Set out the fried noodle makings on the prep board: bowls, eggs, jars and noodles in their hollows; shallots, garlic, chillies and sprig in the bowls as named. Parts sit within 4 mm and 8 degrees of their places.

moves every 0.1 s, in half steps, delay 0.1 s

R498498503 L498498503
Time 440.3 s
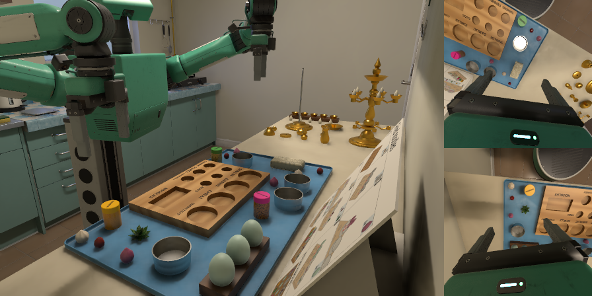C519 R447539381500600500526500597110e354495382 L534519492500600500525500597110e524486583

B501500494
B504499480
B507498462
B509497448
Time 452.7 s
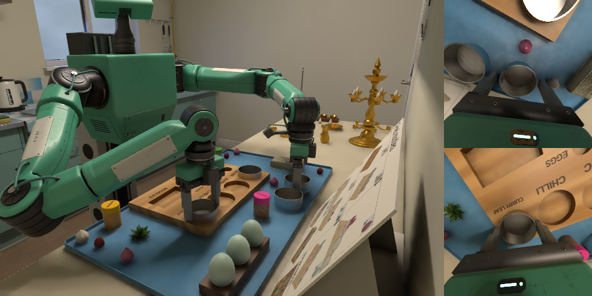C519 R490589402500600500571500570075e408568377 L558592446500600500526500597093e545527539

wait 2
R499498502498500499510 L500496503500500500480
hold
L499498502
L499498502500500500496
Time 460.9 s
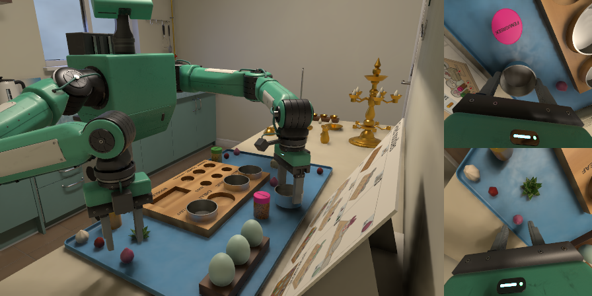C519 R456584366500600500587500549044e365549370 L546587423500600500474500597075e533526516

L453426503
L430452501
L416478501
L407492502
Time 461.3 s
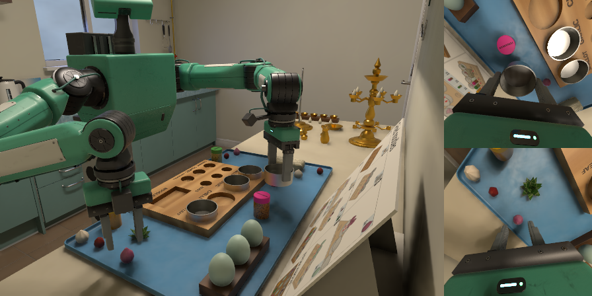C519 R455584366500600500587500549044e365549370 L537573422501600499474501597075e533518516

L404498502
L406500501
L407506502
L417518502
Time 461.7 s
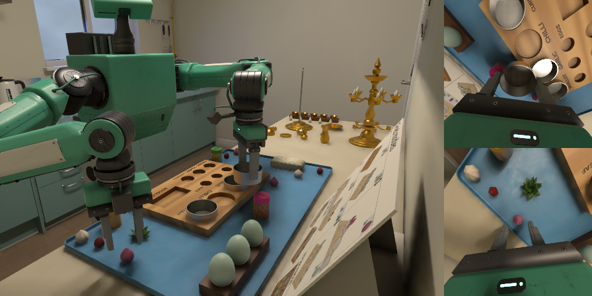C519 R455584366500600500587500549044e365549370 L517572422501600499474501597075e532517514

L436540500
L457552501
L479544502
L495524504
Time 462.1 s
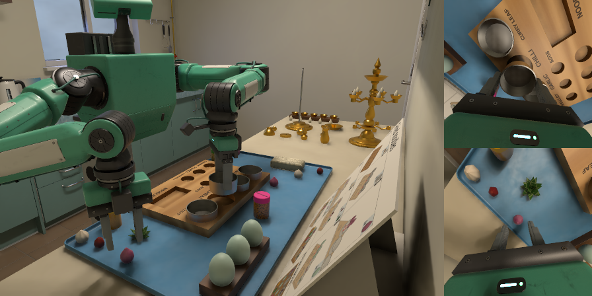C519 R455584366500600500587500549044e365549370 L502580421500600500474500597075e529521511

hold
L500500503
L499498502
hold
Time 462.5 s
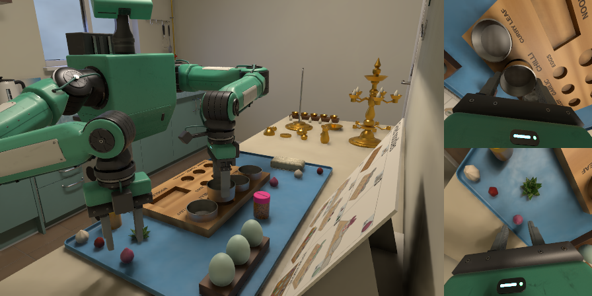C519 R455584366500600500587500549044e365549370 L502583421500600500474501597075e529523511

hold
hold
L499500504
L498504503
L498510503
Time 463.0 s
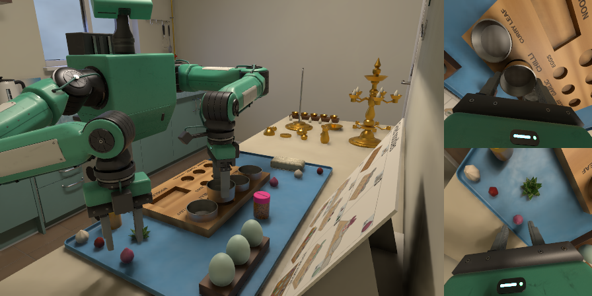C519 R455584366500600500587500549044e365549370 L502584421500600500474501597075e529523511

L498516503501502498500
L500520503
L500516503
L500510503
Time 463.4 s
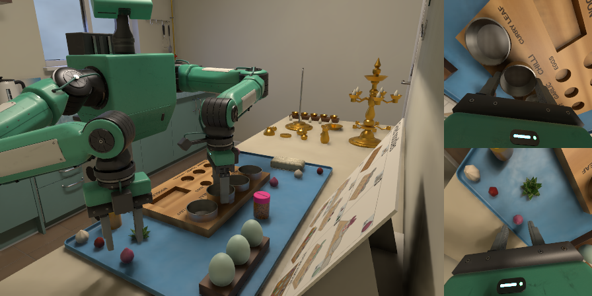C519 R455584366500600500587500549044e365549370 L502588421501600500475500597075e529525510

hold
hold
hold
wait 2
L498498503498500499510
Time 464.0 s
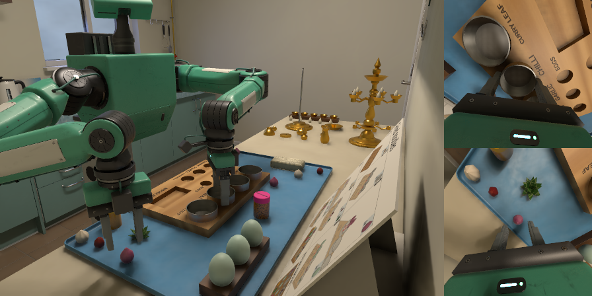C519 R455584366500600500587500549044e365549370 L502589421501600500475500597075e529526510

hold
L500498503
hold
L500494503
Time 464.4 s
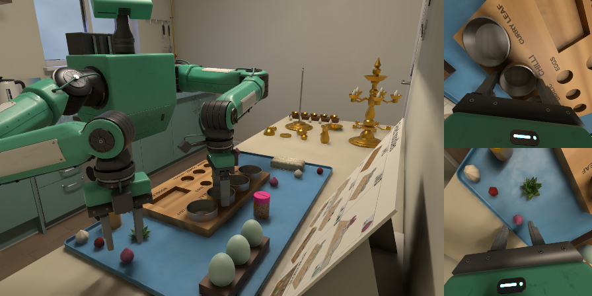C519 R455584366500600500587500549044e365549370 L502589421501600500475501597085e529525510

L499480502
L501464506
L509450511500504500500
L525450523502510501500
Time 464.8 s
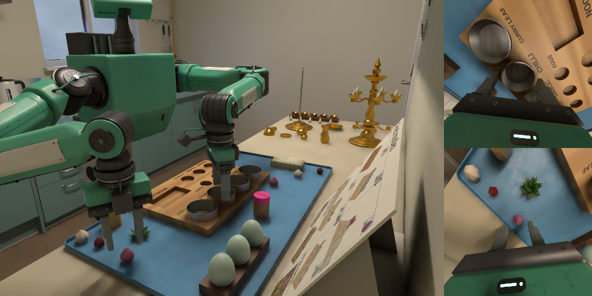C519 R455584366500600500587500549044e365549370 L502584421501600500475501597085e529523511

L551468539500520500500
L572488554500526500460
L582498564499530502460
L583500565502532501460
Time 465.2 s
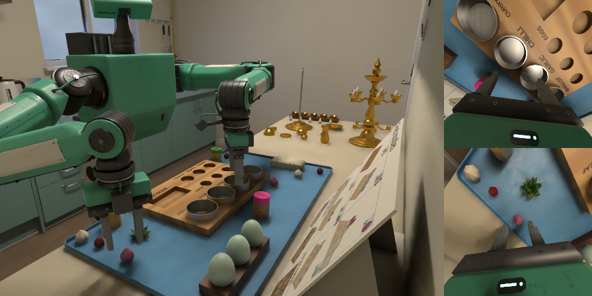C519 R456584366500600500587500549044e365549370 L514578431501600499491501600075e535520520

L583498565502532501480
L582504564500532500500
L581516562500530500500
L568526552501526498500
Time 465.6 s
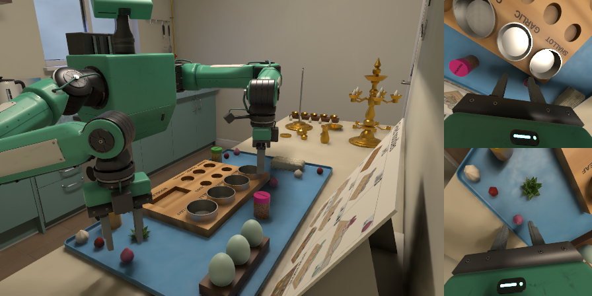C519 R455584366500600500587500549044e365549370 L532579445500600499515501599044e544521536

L546528536501516498500
L523522519500508500500
hold
hold
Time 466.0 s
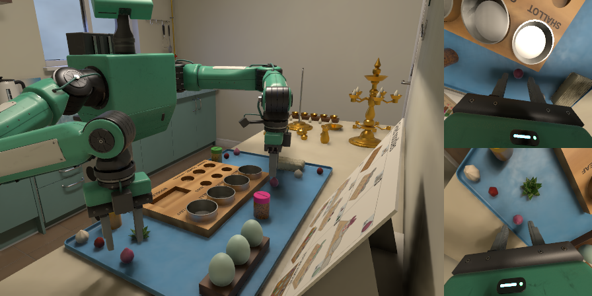C519 R455584366500600500587500549044e365549370 L541585451500600500526500597044e547524544

hold
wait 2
L500504503
L499514504
L496524505
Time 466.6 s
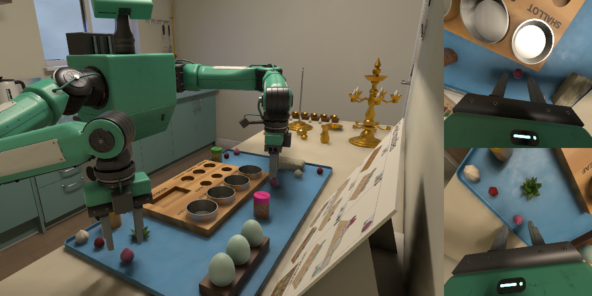C519 R455584366500600500587500549044e365549370 L541585451501600500526500597044e547524545

L498528503
L500526503
L500518503
L499510502
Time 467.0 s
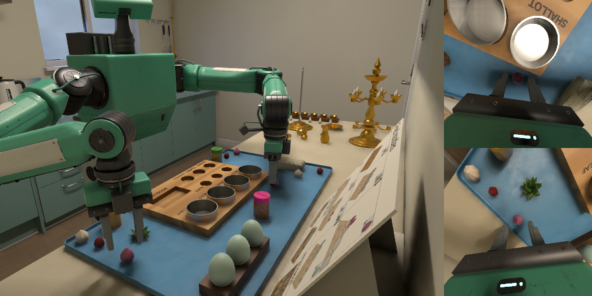C519 R455584366500600500587500549044e365549370 L541591451501600500526500597044e547527545

hold
L498498503500502500479
hold
L500498503
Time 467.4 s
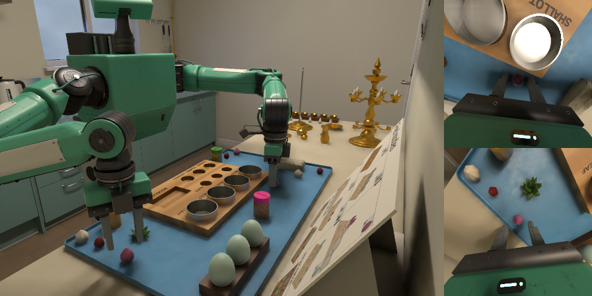C519 R455584366500600500587500549044e365549370 L541593451500600500526500596042e547528544

L500498503500500500495
hold
hold
L499494502
L499480502
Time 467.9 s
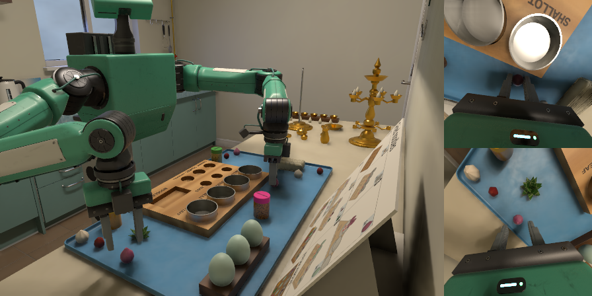C519 R455584366500600500587500549044e365549370 L541593451500600500527500596025e547528544

L495460504500502500500
L486436509500508500500
L474430516500514500500
L459448522500520500500
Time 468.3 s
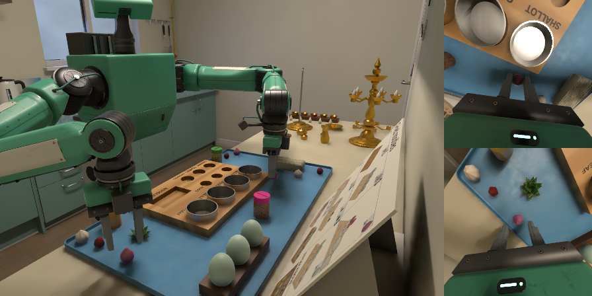C519 R455584366500600500587500549044e365549370 L540585452500600500529500596025e547524545

L451478526500524500500
L455496524500524500500
L463504520500520500500
L476508512500512500500
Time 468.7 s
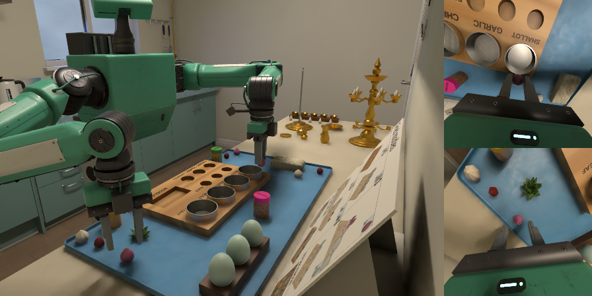C519 R455584366500600500587500549044e365549370 L530578456501600500545500589025e548520548

L487508508500506500500
hold
hold
hold
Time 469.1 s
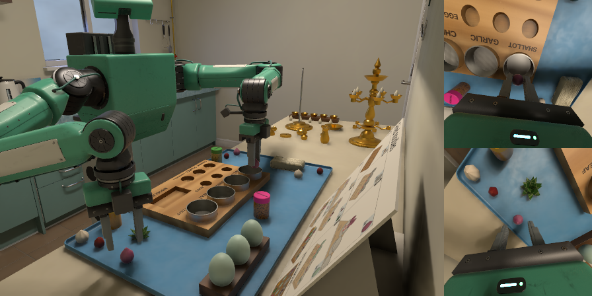C519 R455584366500600500587500549044e365549370 L527580458501600500550500587025e548521549

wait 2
R499502502 L500504503
R499514502 L500518503
R500524503 L499532502500502503500
R500528503 L499538502
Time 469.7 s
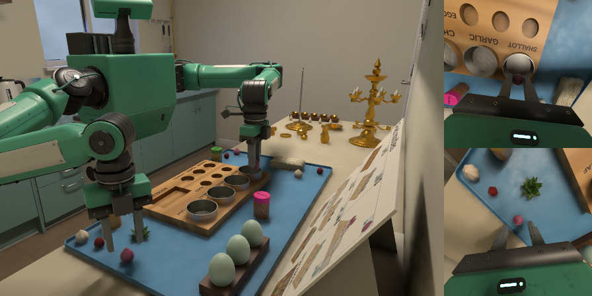C519 R455586366500600500587500549044e364549371 L527582458501600500550500587025e548522549

R500526503 L499534502500500500500
R499516502 L499522502
R499508502 L498512503
L499506504
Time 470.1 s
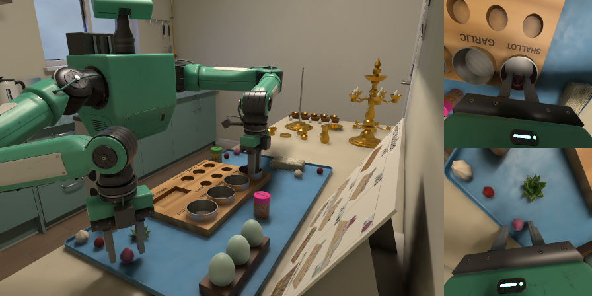C519 R456591366500600500587500549044e364550371 L527589457500600500550500586025e548526548

R499498504500498500479 L500500503500500500510
L499498502500500500503
L499498502
R499498502498502499495
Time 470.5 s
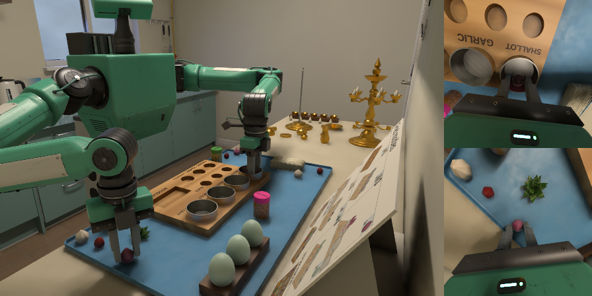C519 R456592366500600500587500550025e364551371 L527590458500600500550500586028e548527548

R499492502 L500492503
R500480503500500500500 L500480503
R506460509 L498464506
R515436523 L496448519500498500500
